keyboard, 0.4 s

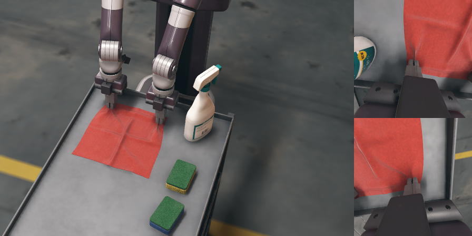R -142 1276 1163, -2 100 -8, -95 1 31, 3. L 25 1276 1105, -2 100 -8, -95 0 31, 2. Camera 2096, 5 75 66, 100 -6 0

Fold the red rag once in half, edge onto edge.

R> a1 r12 s1 x3 L> r12 x2
